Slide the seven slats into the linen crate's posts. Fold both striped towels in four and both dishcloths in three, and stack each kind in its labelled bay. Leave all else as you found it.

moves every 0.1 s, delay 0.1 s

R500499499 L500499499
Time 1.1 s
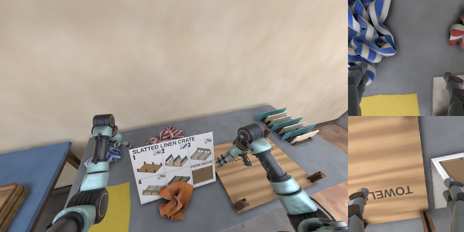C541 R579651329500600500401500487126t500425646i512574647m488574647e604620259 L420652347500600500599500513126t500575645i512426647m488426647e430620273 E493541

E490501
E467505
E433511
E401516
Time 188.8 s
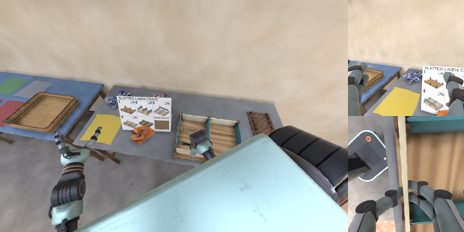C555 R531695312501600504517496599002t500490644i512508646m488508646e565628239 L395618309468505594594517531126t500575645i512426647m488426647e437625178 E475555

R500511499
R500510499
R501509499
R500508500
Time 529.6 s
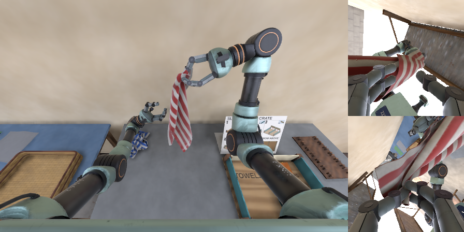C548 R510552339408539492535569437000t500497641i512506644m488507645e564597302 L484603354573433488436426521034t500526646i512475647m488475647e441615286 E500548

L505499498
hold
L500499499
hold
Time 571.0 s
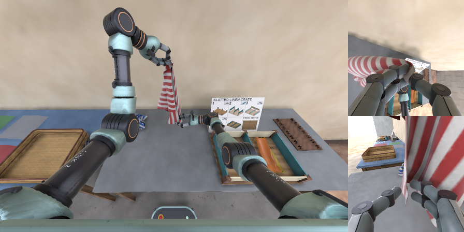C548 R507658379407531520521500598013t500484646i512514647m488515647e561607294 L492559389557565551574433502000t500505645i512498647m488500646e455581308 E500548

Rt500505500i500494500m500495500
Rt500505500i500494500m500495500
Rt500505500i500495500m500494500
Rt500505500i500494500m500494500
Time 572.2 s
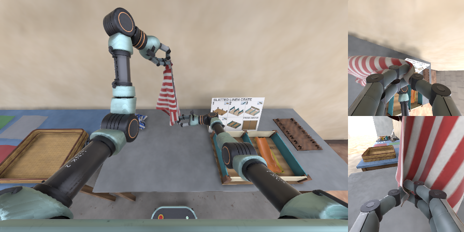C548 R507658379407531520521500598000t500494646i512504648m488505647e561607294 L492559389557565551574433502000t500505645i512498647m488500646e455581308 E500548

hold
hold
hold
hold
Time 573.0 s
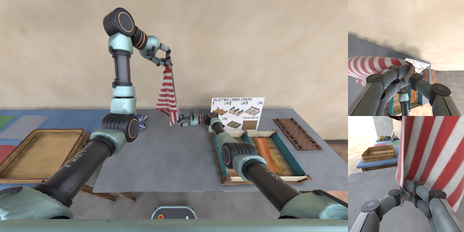C548 R507658379407531520521500598000t500494646i512504648m488505647e561607294 L492559389557565551574433502000t500505645i512498647m488500646e455581308 E500548

hold
hold
R502499498501500499500 L500499498501501501500
R505499499501500498500 L499500497502503503500
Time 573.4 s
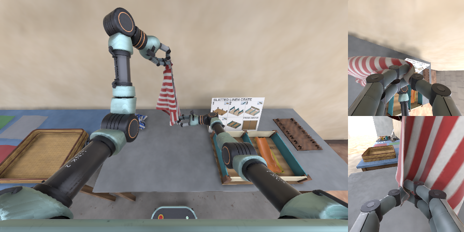C548 R507658379407531520521500598000t500494646i512504648m488504647e561607294 L492559389557565551575433501000t500505645i512498647m488500646e455581308 E500548

R510499499501500496500 L498501496504505505500
R513497499502500495500 L497502496505506506500
R516497498503501494500 L496504495506508508500
R518496498503501493500 L495505494507509509500
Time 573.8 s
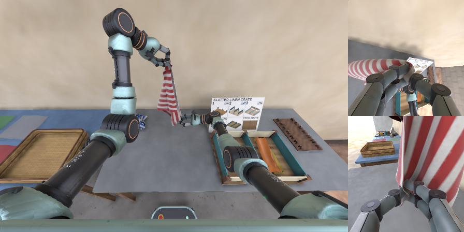C548 R511658379409536521521497598000t500494646i512504648m488504647e562609292 L491560388556566550579439492000t500505645i512498647m488500646e455582308 E500548

R519496498503501493500 L494506494508510510500
R519495498503500493500 L493507495508510510500
R518495498503500493500 L493508495508510510500
R517494498503501493500 L492508495508510510500
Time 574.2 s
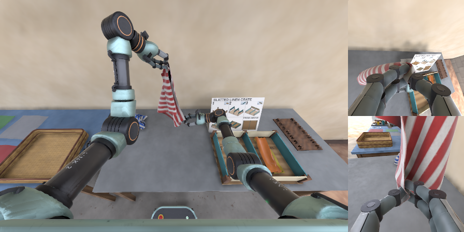C548 R519656378414545523521490597000t500494646i512504648m488504647e565614287 L489563386553568550584453474000t500505645i512498647m488500646e455584307 E500548

R517494498503501493500 L491509494508510510500
R516494498503501493500 L491509494508510509500
R516493499503501492500 L491509495508511510500
R515493499503500492500 L490510496507510510500
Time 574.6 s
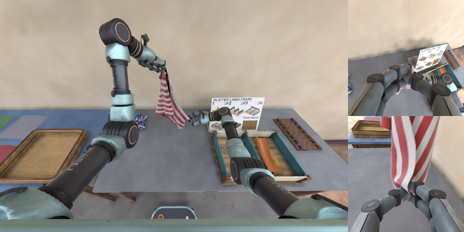C548 R527654378419552527521484596000t500494646i512504648m488504647e568616284 L485567385551569551585469457000t500506646i512499647m488500646e454588306 E500548

R514493498503500492500 L489511496507510510500
R514492497503501492500 L488511495507510510500
R515490497503501491500 L486512495507510511500
R515490497503501491500 L484512495506510511500
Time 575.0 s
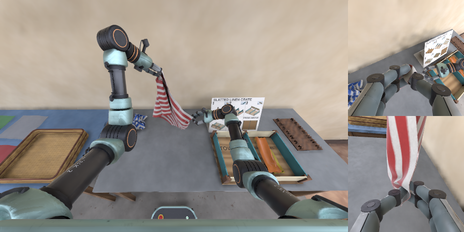C548 R533652378426561530520477595000t500494646i512504648m488504647e571618281 L480572383548572551580487442000t500506646i512499646m488500646e452591304 E500548

R513489498503501492500 L483514496506510511500
R512488498503501492500 L482515496506510511500
R512487498503501492500 L482515496506510511500
R512487497503501491500 L482515496506510511500
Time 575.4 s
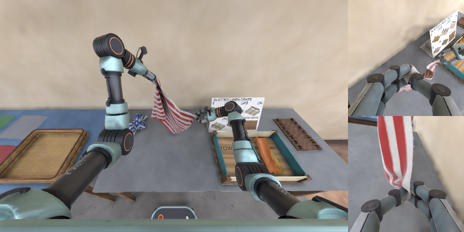C548 R539647377435568534518470594000t500495646i512504648m488504647e573619279 L473578382543575550572505430000t500506646i512499647m488500646e448595302 E500548

R511486497503500491500 L483517495506510511500
R510485498503500491500 L483518495506510511500
R508485499504501492500 L485518496506509511500
R507484499504501492500 L486518496506510511500
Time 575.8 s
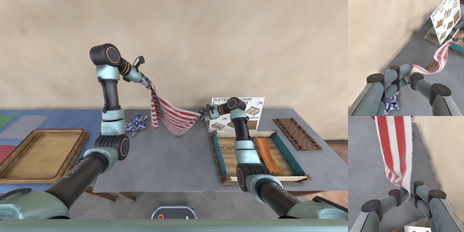C548 R544642377444574538514464592000t500495646i512504648m488504647e574619278 L466586381539577551558523422000t500506646i512499646m488500646e444600300 E500548

R507483498503501491500 L487519496505510511500
R506482499503501490500 L488519495504510511500
R505481499504501490500 L488521495503510512500
R505480498504501491500 L489522496503510512500
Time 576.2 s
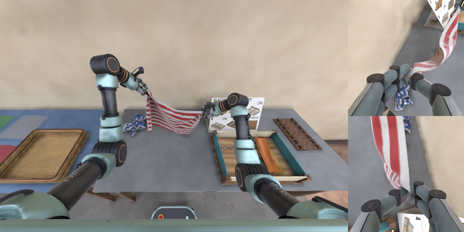C548 R548635377455579542510458590000t500495646i512504648m488504647e573619279 L460594379534579551541536417000t500506646i512499646m488500646e441605296 E500548

R505479498503501491500 L490523496504510512500
R504477498503501490500 L490524495504510512500
R503476499504501490500 L490525495504510512500
R503476499504501490500 L490525495504510512500
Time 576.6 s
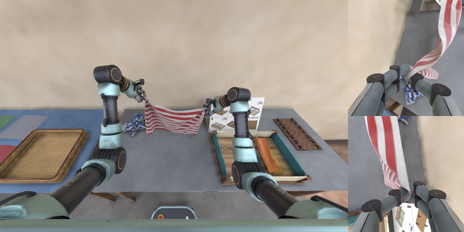C548 R550626377467582547505452588000t500495645i512504648m488504647e570619280 L456604378527582551522546414000t500506646i512499646m488499646e440610291 E500548

R502478499503501492500 L491523496503509511500
R501482498502500493500 L493518496502507509500
R501486499502500495500 L496514497502506506500
R501490499502501496500 L498509497502504504500
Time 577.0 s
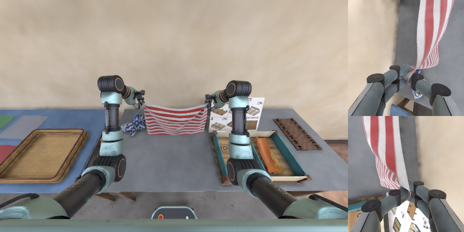C548 R551618377477583551500448585000t500495645i512504648m488504647e566617283 L452614377521583551504552414000t500506646i512499647m488499646e440615286 E500548

R500494499 L499505498
hold
L500499499
hold
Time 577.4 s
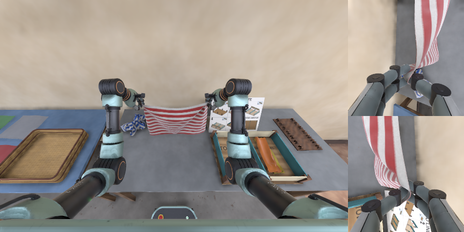C548 R551616377479583552500447585000t500495645i512504648m488504647e564617284 L452616377521583552500553415000t500506646i512499647m488499646e440617284 E500548

hold
hold
hold
hold
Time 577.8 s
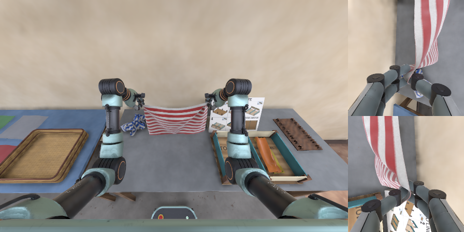C548 R551616377479583552500447585000t500495645i512504648m488504647e564617284 L452616377521583552500553415000t500506646i512499647m488499646e440617284 E500548

hold
hold
hold
hold
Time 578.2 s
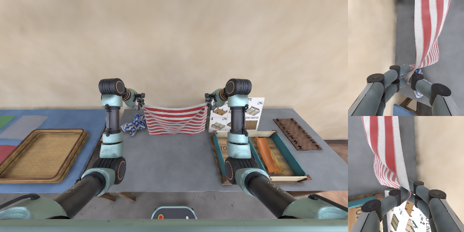C548 R551616377479583552500447585000t500495645i512504648m488504647e564617284 L452616377521583552501553415000t500506646i512499647m488499646e440617284 E500548

R500495502501500500500 L499495502501500500500
R501489507502500500500 L499489507503500500500
R502481512504500500500 L499481512505500501500
R502477516506500500500 L498477516506500501500
R502474518507500500500 L498474519507501500500
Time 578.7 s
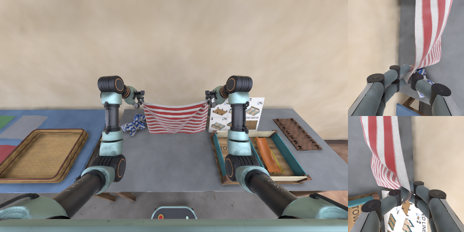C548 R551612380479581554500444583000t500495645i512504648m488504647e564614287 L452612380520581555500556417000t500506646i512499647m488499646e440615286 E500548

R502474518507499500500 L498474518507501500500
R502478514505500500500 L498478514505500500500
R501485509504500500500 L499485509504500500500
R500493504 L500493504
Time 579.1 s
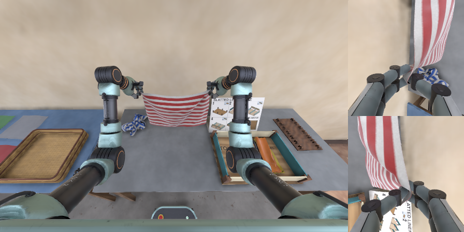C548 R552602388479576561499437578000t500495645i512504648m488504647e565609292 L451601388521576561500563422000t500506646i512500647m488499646e439609292 E500548

L500496500
hold
R500499498
hold
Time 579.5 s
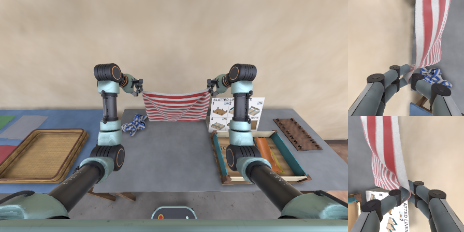C548 R552600389479575563499436577000t500495645i512504648m488504647e565608293 L451600389521575563500564423000t500506646i512500647m488499646e439608293 E500548

hold
R500500499 L500500499
R500504499e500504500 L500504499e500504500
R500510498e500511501 L500511498e500511500
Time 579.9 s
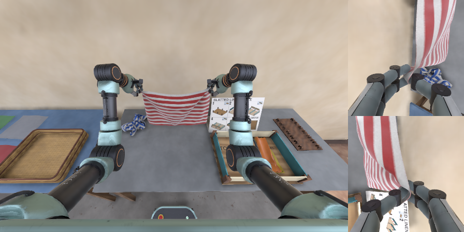C548 R552600389479575563499436577000t500495645i512504648m488504647e565608293 L451600389521575563500564423000t500506646i512500647m488499646e439608293 E500548

R500518498e500518501 L500518498e500518500
R500523499e500522499 L500522499e500522499
R500526499e500524498 L500526499e500524498
R500523499e500522499 L500523499e500522499
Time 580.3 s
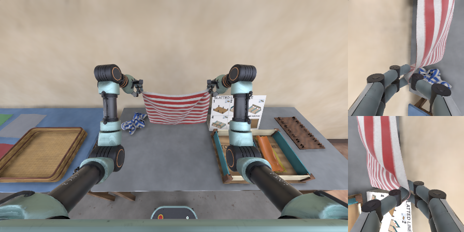C548 R552601389479575563499436577000t500495645i512504648m488504647e565609292 L451601389521575563500564423000t500506646i512500646m488499646e439609292 E500548

R500520499e500520500 L500520499e500521500
R500519499e500520501 L500519499e500520501
R500520499e500521501 L500521499e500521500
R500519499e500520501 L500520499e500520501
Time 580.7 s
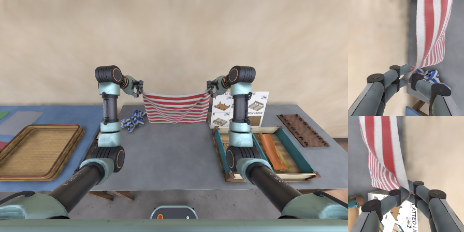C548 R552602389479575563499436577000t500495645i512504648m488504647e565609292 L451602389521575563500564423000t500506646i512500646m488499646e439609292 E500548

R500520499e500521501 L500520498e500521501
R500520498e500521501 L500520498e500521500
R500520498e500521500 L500520499e500521500
R500517499e500519502 L500517499e500519502
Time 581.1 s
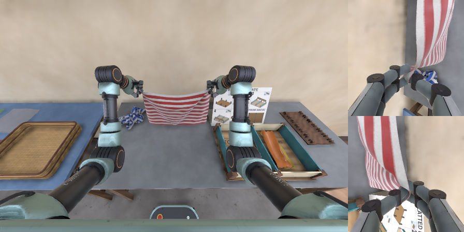C548 R552601389479575563499436577000t500495645i512504648m488504647e565609292 L451601389521575563500564423000t500506646i512500646m488499646e439609292 E500548

R500510499e500514504 L500510499e500514504
hold
hold
hold
